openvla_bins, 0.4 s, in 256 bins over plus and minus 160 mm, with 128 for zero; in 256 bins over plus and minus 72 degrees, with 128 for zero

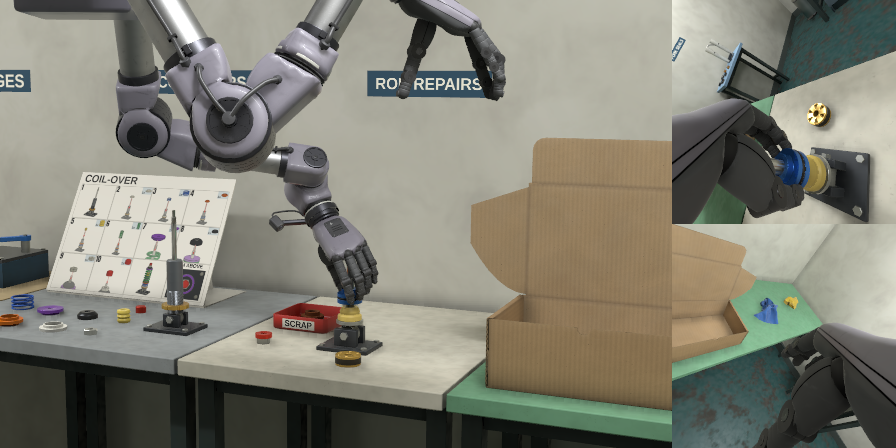R 146 -175 1415, 0 99 14, 99 -1 11, 96, tips 15 -12 123, 26 105 124, 5 106 125, -16 106 122, -40 102 103. L 22 125 1985, 29 93 24, -36 -13 93, 39, tips 15 -21 124, 23 -75 125, 5 -75 125, -13 -68 122, -33 -69 110. Base. Camera 1286, 0 -99 -14

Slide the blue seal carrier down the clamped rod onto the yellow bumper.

128 128 128 128 128 128 255 128 128 128 128 128 128 128 128 128 128 128 128 128 128 128 128 134 129 128 128 128 112 128 138 130 128 120 129 128 123 129 128 127 128 128 127 128 128 128 128
